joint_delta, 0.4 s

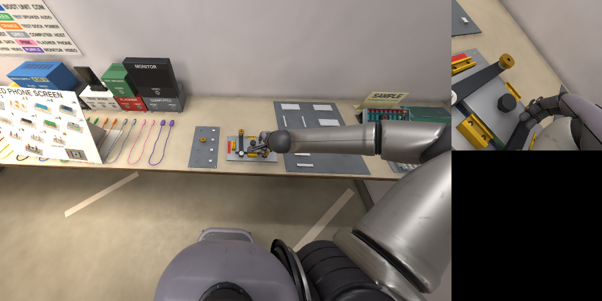R joints 125 46 34 124 48 47 -84, 477 -138 63, 0 0 -100, 100 -1 0, 45, tips 14 9 105, 20 67 105, 5 66 105, -9 34 55. Torso joints 763. Base. Head 2 58. Camera 118 2 598, 53 2 -85, 4 -100 0

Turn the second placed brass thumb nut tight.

R504503486460517465463488t497512498i500500500m500500500r501500499 B500500500
